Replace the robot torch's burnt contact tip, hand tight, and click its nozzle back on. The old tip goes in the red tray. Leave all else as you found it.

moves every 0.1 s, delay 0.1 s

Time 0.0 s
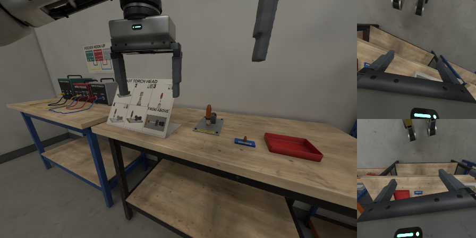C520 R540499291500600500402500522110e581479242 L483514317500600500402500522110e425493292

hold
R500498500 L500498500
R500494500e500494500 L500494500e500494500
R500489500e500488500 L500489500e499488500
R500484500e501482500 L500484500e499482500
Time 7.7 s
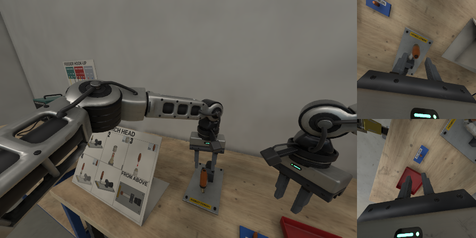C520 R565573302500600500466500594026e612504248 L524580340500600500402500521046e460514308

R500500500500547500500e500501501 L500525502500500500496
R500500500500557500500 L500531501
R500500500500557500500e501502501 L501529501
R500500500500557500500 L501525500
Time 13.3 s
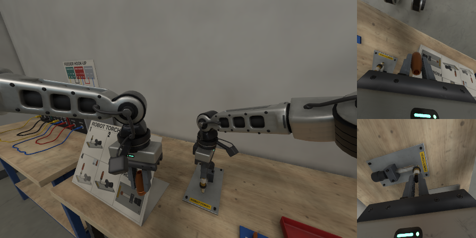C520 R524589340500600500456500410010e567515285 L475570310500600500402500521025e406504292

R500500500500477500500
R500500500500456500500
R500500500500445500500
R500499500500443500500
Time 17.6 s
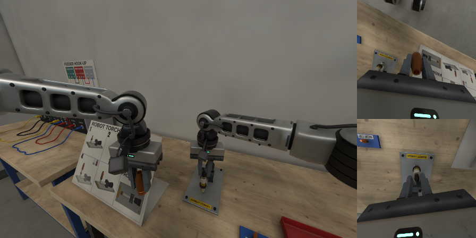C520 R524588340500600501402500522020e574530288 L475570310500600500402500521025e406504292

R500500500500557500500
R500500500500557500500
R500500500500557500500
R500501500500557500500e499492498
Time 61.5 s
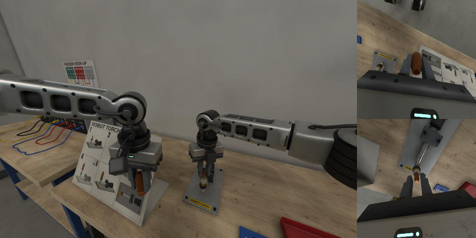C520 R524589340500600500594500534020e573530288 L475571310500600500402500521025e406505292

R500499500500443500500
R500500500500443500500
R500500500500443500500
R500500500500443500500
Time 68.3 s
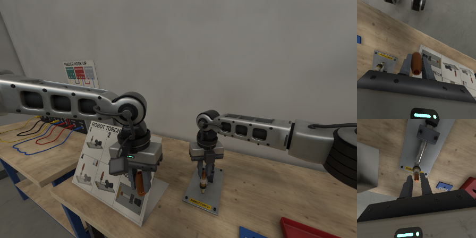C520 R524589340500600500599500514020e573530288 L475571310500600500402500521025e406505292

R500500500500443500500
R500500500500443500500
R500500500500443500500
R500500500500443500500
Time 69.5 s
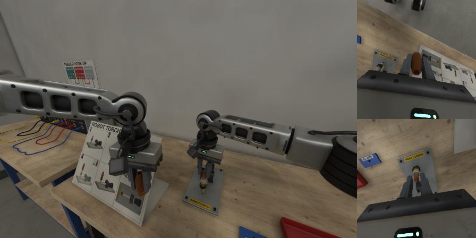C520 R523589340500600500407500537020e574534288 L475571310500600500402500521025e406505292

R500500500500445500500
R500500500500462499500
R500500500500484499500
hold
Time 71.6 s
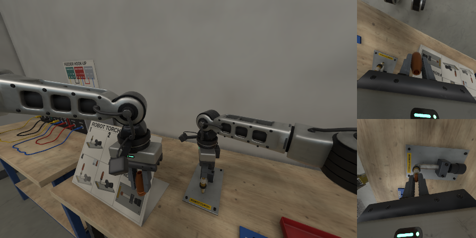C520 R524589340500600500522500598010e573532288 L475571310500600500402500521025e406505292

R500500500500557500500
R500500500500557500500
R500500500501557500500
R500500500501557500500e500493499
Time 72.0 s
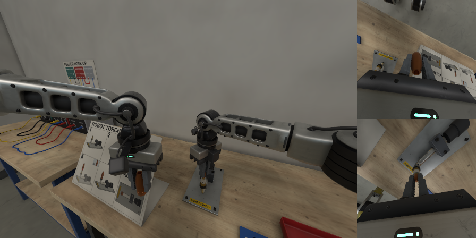C520 R524589340500600500587500549010e573531288 L475571310500600500402500521025e406505292

R500500500500557500500
R500500500500557500500
R500500500500557500500
R500500500500558500500
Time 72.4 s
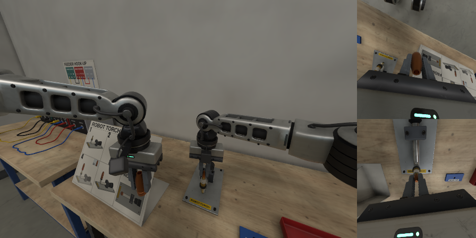C520 R524589340500600500595500469010e573529288 L475571310500600500402500521025e406505292

R499500500500558500500
R499500500500557500500
R500500500500557500500
R500500500501557500500
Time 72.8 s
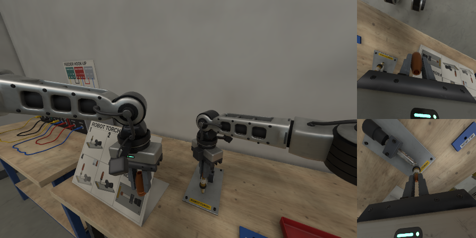C520 R524589340500600500549500413010e572528288 L475571310499600500402499521025e406505292

R500500500501557500500
R499500500500555500500
R499500500500538500500
R499500500500516501500
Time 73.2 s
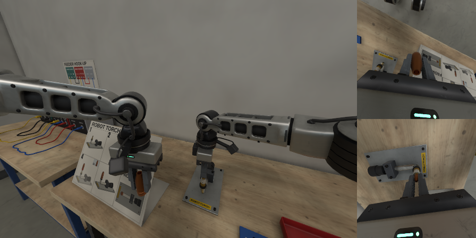C520 R524589340501600500462500407010e572526288 L475571310499600500402499521025e406505292

hold
R500500500500500500500
R500500500500500500514
R500500500500500500510
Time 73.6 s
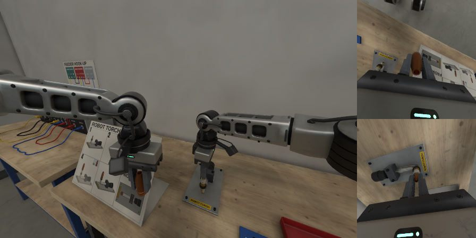C520 R524589340500600500456500410010e572526287 L475571310499600500402500521025e406505292

R500500500500498500500
R500500500500481500500
R500500500500459500500
R500500500500447500500
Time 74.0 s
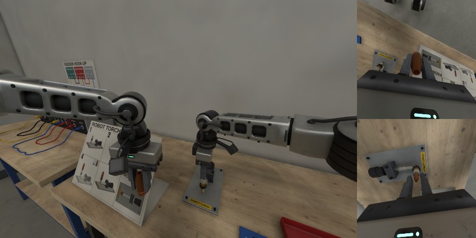C520 R523589340500600500474500404020e572526288 L475571310500600500402500521025e406505292

R500500500500444500500
R500500500500443500500
R500501499500443500500
R500500500500443500500
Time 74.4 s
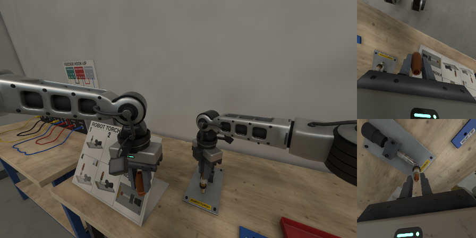C520 R523589340500600500553500415020e572528288 L475571310500600500402500521025e406505292

R500500500500443500500
R500500500500443500500
R500500500500443500500
R500500500500443500500e500500500
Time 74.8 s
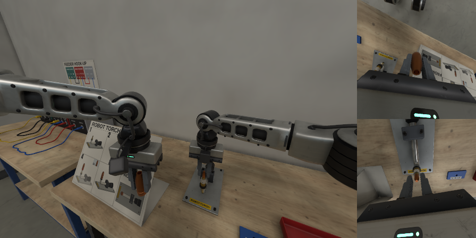C520 R523589340500600500596500472020e573530288 L475571310500600500402500521025e406505292

R500500500500442500500
R500500500500442500500
R500500500500443500500
R500500500500443500500
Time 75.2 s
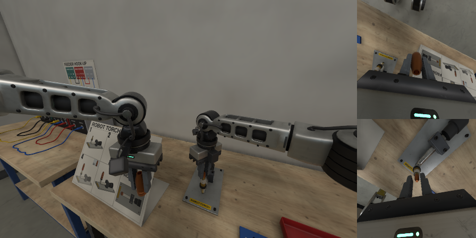C520 R523589340500600500579500562020e573531288 L475571310500600500402500521025e406505292

R500500500500443500500
R500500500500443500500
R501500500500443500500
R501500500500443500500
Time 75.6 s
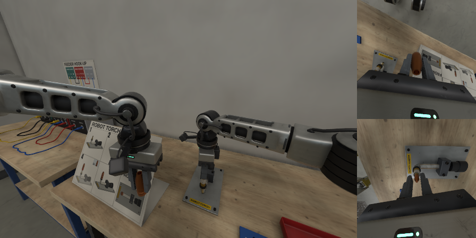C520 R523589340500600500507500600020e573532288 L475571310500600500402500521025e406505292

R500500500500443500500
R499500500500443500500
R500500500500443500500
R500500500500443500500
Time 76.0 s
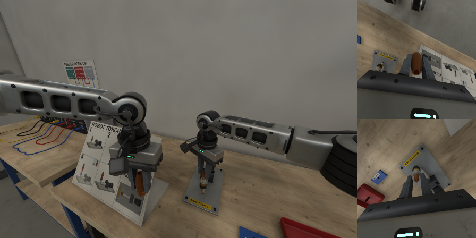C520 R523589340500600500431500572020e574534288 L475571310500600500402500521025e406505292

R500500500500443500500
R500500500500443500500
R500500500500444499500
R500500500500462499500
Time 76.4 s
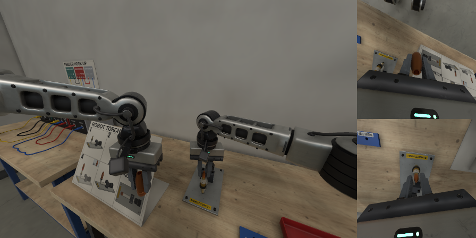C520 R523589340500600500400500507020e574535288 L475571310500600500402500521025e406505292

R500500500500484500500
hold
R500500500500500500480
hold
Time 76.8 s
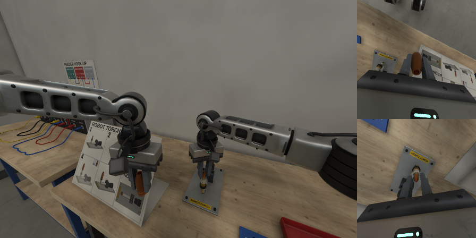C520 R524589340500600500404500473020e574535288 L475571310500600500402500521025e406505292

hold
hold
R500500500500502500500
R500500500500519500500
R500500500500541500500
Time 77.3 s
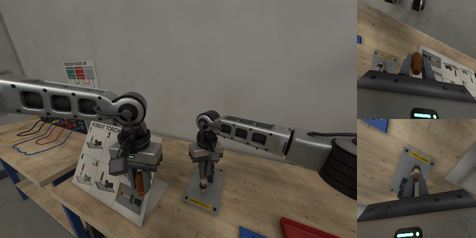C520 R524589340500600500403500474010e574535288 L475571310499600500402500521025e406505292

R500500500500553500500
R500500500500556500500e499496500
R500500500500557500500
R500500500500557500500
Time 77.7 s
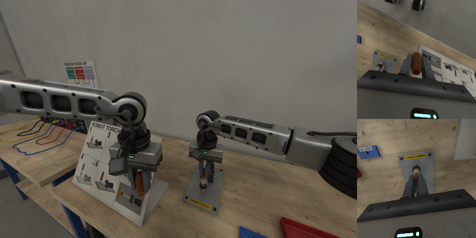C520 R524589340500600500405500532010e573534288 L475571310499600500402500521025e406505292

R500500500500557500500
R500500500500557500500
R500500500501557500500
R500500500501558500500
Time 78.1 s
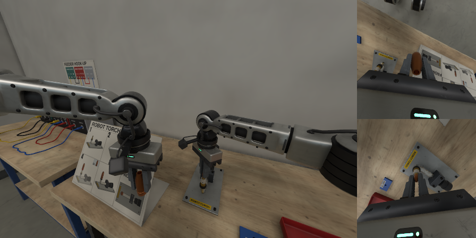C520 R524589340500600500470500595010e573533288 L475571310500600500402500521025e406505292

R500500500500558500500
R500500500500557500500
R500500500500557500500e500495499
R500500500500557500500
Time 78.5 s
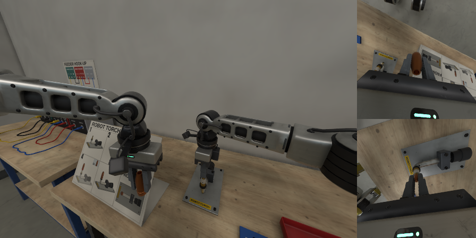C520 R524589340500600500551500586010e573532288 L475571310500600500402500521025e406505292

R500500500501557500500
R500500500501557500500
R500500500500557500500
R500500500500557500500
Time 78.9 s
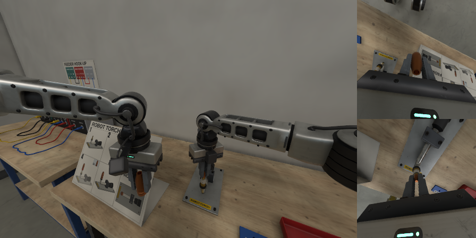C520 R524589340500600500598500520010e573531288 L475571310500600500402500521025e406505292

R500500500500557500500
R500500500500557500500
R500500500500557500500e499494499
R500500500500557500500
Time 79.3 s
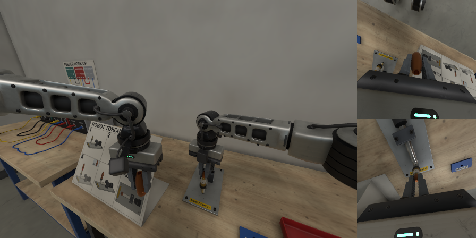C520 R524590340500600500580500441010e573529288 L475571310500600500402500521025e406505292

R499500500500557500500
R500500500501557500500
R500500500501557500500
R500500500500556500500
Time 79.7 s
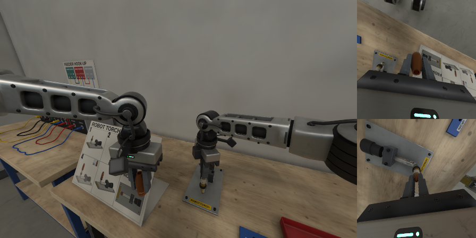C520 R524590340500600500510500400010e572527288 L475571310499600500402500521025e406505292

R500500500500539500500
R500500500500516500500
hold
R500500500500500500500
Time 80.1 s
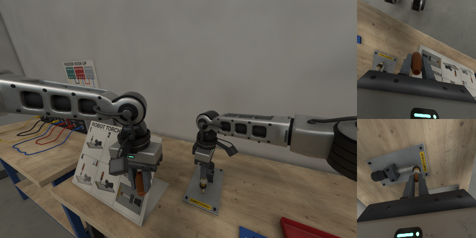C520 R524590340500600500456500410010e572526287 L475571310499600500402500521025e406505292

R500500500500500500514
R500500500500500500510
R500500500500498500500
R500500500500481500500
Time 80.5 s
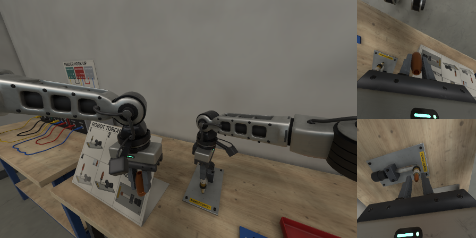C520 R524590340500600500456500410021e572526287 L475571310500600500402500521025e406505292

R500500500500459500500
R500500500500447500500
R500501499500444500500
R500501499500443500500
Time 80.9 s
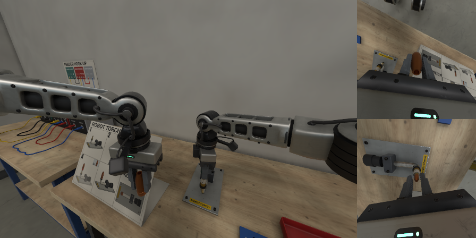C520 R524590340500600500503500400020e572527288 L475571310500600500402500521025e406505292

R500500500500442500500
R500499501500443500500
R500500500500443500500
R500501500500443500500
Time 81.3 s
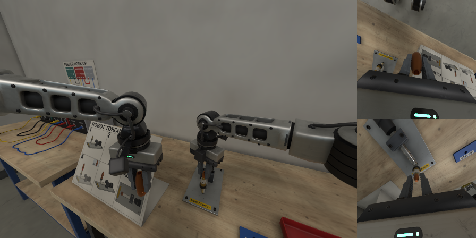C520 R524590340500600500577500436020e573529288 L475571310500600500402500521025e406505292

R500500500500443500500
R500500500500443500500
R500500500500443500500
R500500500500443500500
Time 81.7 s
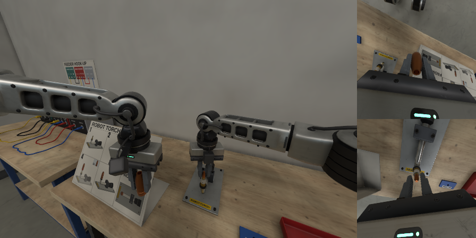C520 R523590340500600500599500514020e573531288 L475571310500600500402500521025e406505292

R500500500500443500500
R500500500500443500500
R500500500500443500500
R500500500500443500500
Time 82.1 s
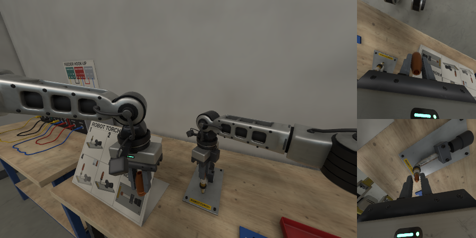C520 R523590340500600500556500583020e573533288 L475571310500600500402500521025e406505292

R500500500500443500500e501499499
R500500500500443500500
R500500500500443500500
R500500500500443500500
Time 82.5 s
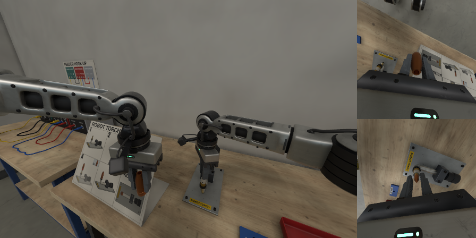C520 R523590340500600500476500597020e573533288 L475571310499600500402500521025e406505292

R500500500500443500500
R500500500500443500500
R500500500500443500500
R500500500500443500500
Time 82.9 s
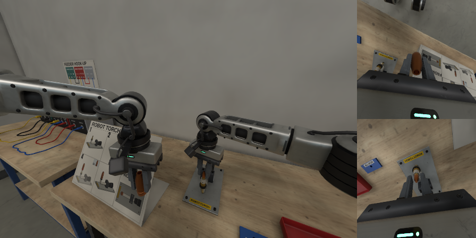C520 R523590340500600500412500548020e574534288 L475571310500600500402500521025e406505292

R500500500500444500500
R500500500500461500500
R500500500500484499500
R500500500500497499500
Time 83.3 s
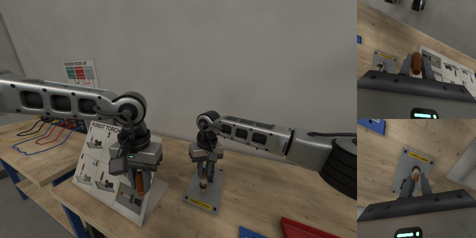C520 R523590340500600500402500480020e574535288 L475571310500600500402500521025e406505292

R500500500500500500480
hold
hold
hold
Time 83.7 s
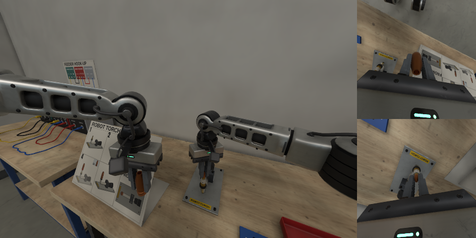C520 R524590340500600500404500473010e574535288 L475571310499600500402500521025e406505292

R500500500500502500500
R500500500500519500500
R500500500500541500500
R500500500500553500500
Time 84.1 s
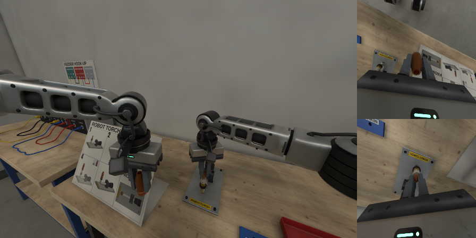C520 R524590340500600500401500484010e573535288 L475571310500600500402500521025e406505292

R500500500500556500500
R500500500500557500500
R499500500500557500500
R499500500501557500500e499494500
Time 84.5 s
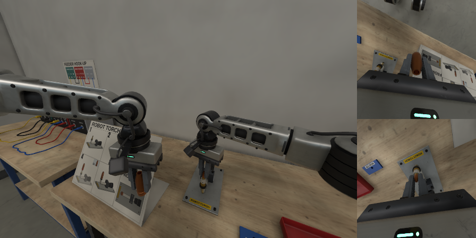C520 R524590340500600500420500560010e573534288 L475571310500600500402500521025e406505292

R500500500501557500500
R500500500500557500500
R500500500500557501500
R499500500501557500500
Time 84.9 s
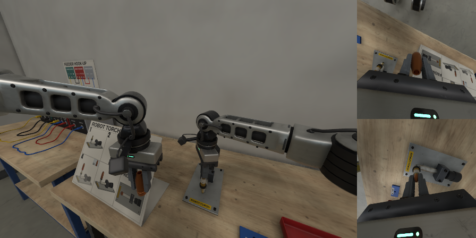C520 R524590340500600500501500600010e573532288 L475571310499600500402500521025e406505292

R499500500500557500500
R499500500500557500500
R500500500501558500500
R500500500501558500500
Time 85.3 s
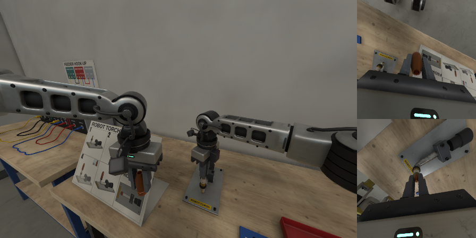C520 R524590340500600500575500566010e573532288 L475571310499600500402500521025e406505292

R500500500500557500500
R500500500500557500500
R499500500501557500500
R500500500500557500500
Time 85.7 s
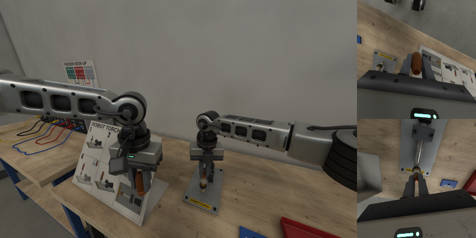C520 R524590340500600500600500499010e573531288 L475571310500600500402500521025e406505292

R500500499500557501500e500492499
R500500500500558500500
R500500500500558500500
R500500500500558500500
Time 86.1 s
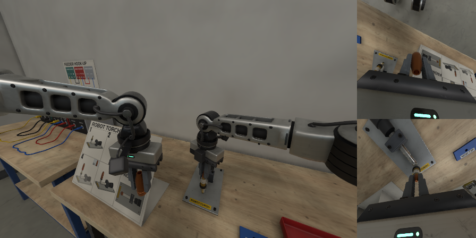C520 R524590340500600500558500419011e573528288 L475571310500600500402500521025e406505292

R500500500500558500500
R500500500500557500500
R500500500500556500500
R500500500500539500500
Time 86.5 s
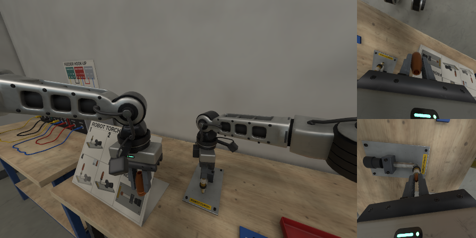C520 R524590340500600500479500402011e572526288 L475571310500600500402500521025e406505292

R500500500500517500500
hold
hold
R500500499500500500515
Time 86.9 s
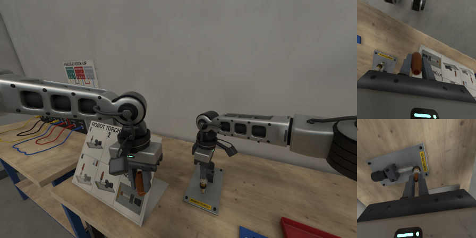C520 R523590340500600500456500410010e572526287 L475571310500600500402500521025e406505292

hold
hold
hold
R500489500
R501477500 L501500501
